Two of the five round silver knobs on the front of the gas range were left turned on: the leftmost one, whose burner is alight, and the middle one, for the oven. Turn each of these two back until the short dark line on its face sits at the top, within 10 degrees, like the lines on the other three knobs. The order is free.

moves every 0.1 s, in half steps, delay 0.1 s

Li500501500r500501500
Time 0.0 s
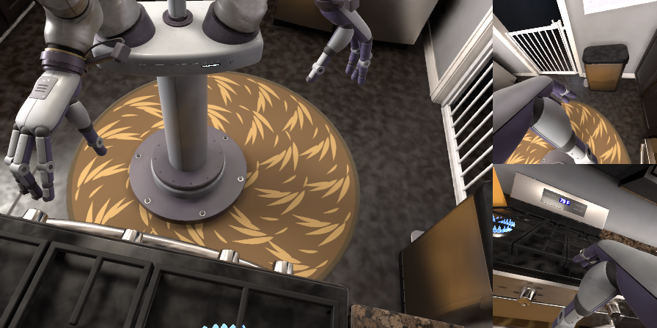C556 R439631328516591461459471414106t516488636i528615637m506616638r482616634 L554628392487593466410475464106t517512636i528385637m506384638r482384634

L496506491495504495500t500494501i499506501m500506500r501506500
L491514473489508487500t500489501i499511501m500512500r501512500
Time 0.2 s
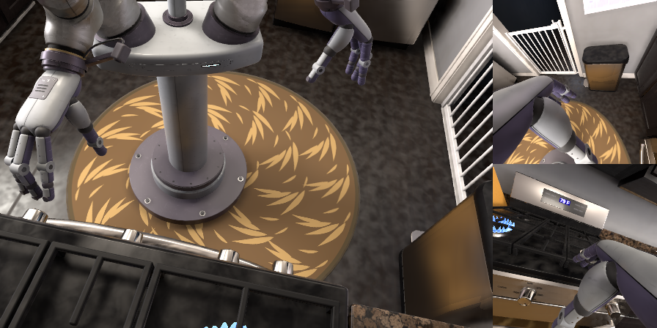C556 R439631328516591461459471414106t516488636i528615637m506616638r482616634 L554628391488593465409475466106t517511636i528387638m506385638r482386634

L479528447480514474500t500489501i499513500m500512500r501512500
L468544424468524463500t500488500i499511500m500512500r501512500
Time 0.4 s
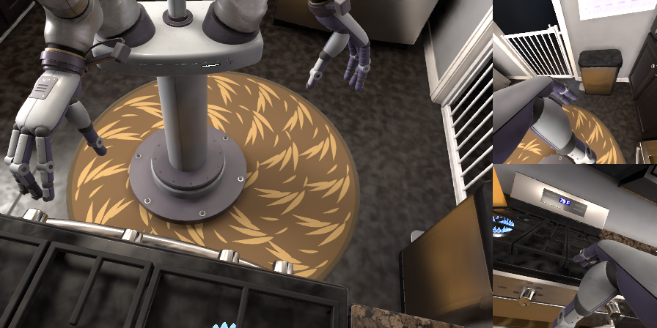C556 R439631328516591461459471414106t516488636i528615637m506616638r482616634 L553630387492592462407479469095t517504637i528393638m505392638r483392634

L463556410462530457500t500489500i499510500m500512500r501512500
L462558407460530456500t500489500i499512500m500512500r501512500
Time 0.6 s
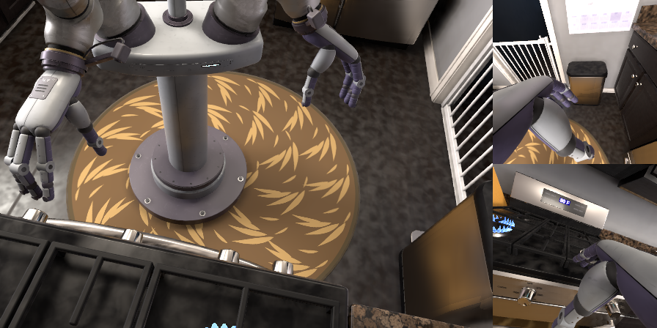C556 R439631328516591461459471414106t516488636i528615637m506616638r482616634 L549637376503585448402494484078t517496637i527401638m506401638r484401634

L464558408458530456500t500493500i500505500m500507500r501506500
L465558410456532455500t500492500i500504500m500501500r500504500
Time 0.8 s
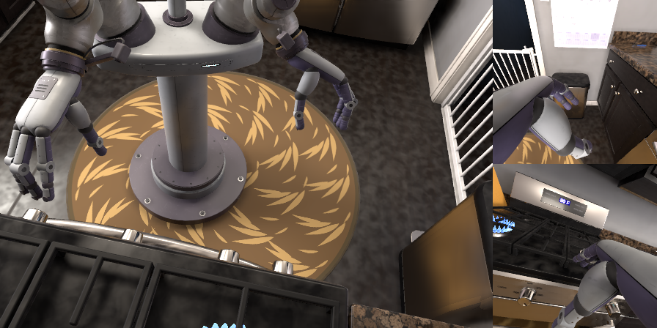C556 R439631328516591461459470414106t516488636i528615637m505616638r482616634 L546642365510575435400508494066t517490637i526408638m505407638r484407634

L466560407451536456500t499500500i500502500m500502500r500502500
L468556407447538457500t500497500i500504500m500504500r500504500
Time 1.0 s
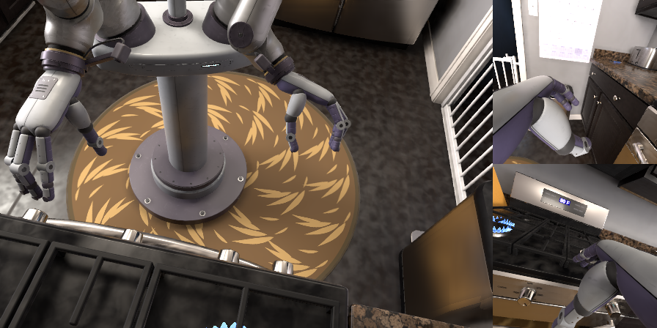C556 R439631328516591461459470414106t516488636i528615637m506616638r482616634 L542648355511561422403524505063t517487637i526409638m506407638r485408634

L468556407444538461500t500494500i500504500m500503500
L469556403444538463500t501481498i499510499m500506499
